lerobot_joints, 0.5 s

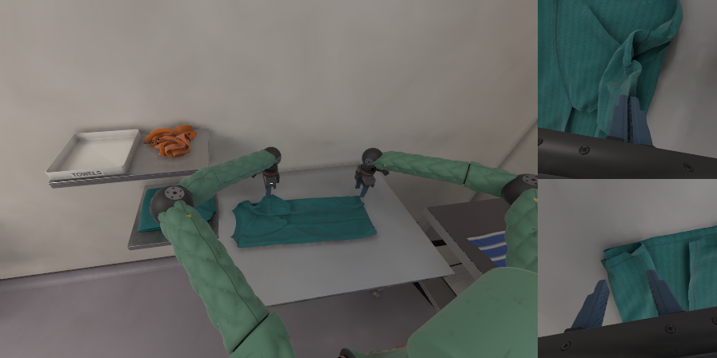R joints 102 41 -111 91 -81 77 136, 864 -236 91, 0 0 -100, -100 -2 0, 50. L joints 104 37 -114 87 105 -84 -43, 861 230 107, -14 7 -99, 99 3 -14, 3. Torso joints 611. Base. Camera 33 324 966, 73 -9 -67, -10 -99 2
{"right_j1.pos": 101.8, "right_j2.pos": 40.9, "right_j3.pos": -110.7, "right_j4.pos": 91.0, "right_j5.pos": -81.5, "right_j6.pos": 76.8, "right_j7.pos": 136.4, "right_grip.pos": 46, "left_j1.pos": 104.1, "left_j2.pos": 37.0, "left_j3.pos": -113.6, "left_j4.pos": 86.8, "left_j5.pos": 105.0, "left_j6.pos": -83.7, "left_j7.pos": -43.2, "left_grip.pos": 2, "t1.pos": 611.0, "forward.pos": 0.0, "left.pos": 0.0, "turn_left.pos": 0.0}

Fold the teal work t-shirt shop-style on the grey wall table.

{"right_j1.pos": 101.7, "right_j2.pos": 40.9, "right_j3.pos": -110.7, "right_j4.pos": 90.9, "right_j5.pos": -81.5, "right_j6.pos": 76.8, "right_j7.pos": 136.4, "right_grip.pos": 46, "left_j1.pos": 107.2, "left_j2.pos": 43.3, "left_j3.pos": -113.0, "left_j4.pos": 97.1, "left_j5.pos": 106.0, "left_j6.pos": -83.7, "left_j7.pos": -39.4, "left_grip.pos": 0, "t1.pos": 611.1, "forward.pos": 0.0, "left.pos": 0.0, "turn_left.pos": 0.0}
